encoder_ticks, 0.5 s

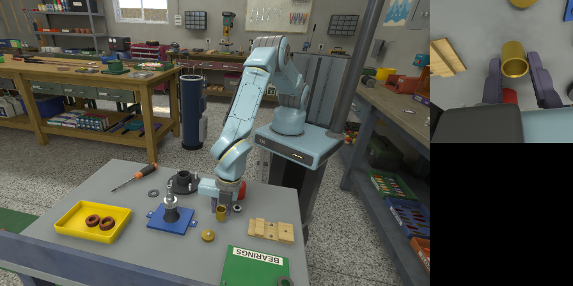R joints -11 56 7 77 -22 54 -26, 660 163 48, 1 0 -100, 54 -84 0, 28. Torso joints 577. Camera 1024 470 505, -63 -63 -46, -72 70 3
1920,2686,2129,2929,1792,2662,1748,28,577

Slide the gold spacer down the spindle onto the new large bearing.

1977,2650,2137,2778,1734,2887,1563,1,577
